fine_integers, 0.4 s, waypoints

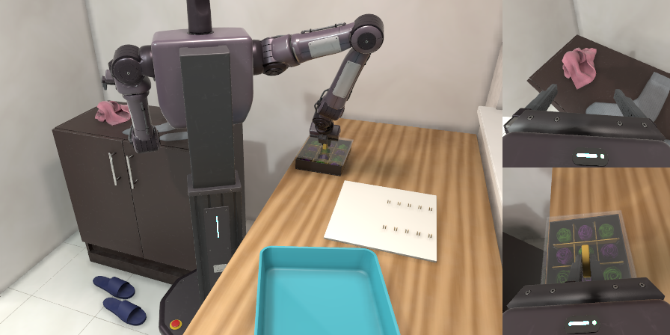R 209 -478 78, 55 -28 -78, -50 -87 -4, 13. L 571 344 248, 73 18 -66, 8 -98 -18, 110. Base. Camera -1262 45 809, 87 -13 -48, -16 -99 -2
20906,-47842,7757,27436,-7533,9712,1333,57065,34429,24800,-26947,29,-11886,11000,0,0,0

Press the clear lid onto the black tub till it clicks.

20773,-47328,7546,27433,-7528,9713,0,57059,34453,24795,-26949,26,-11888,11000,1,0,-5
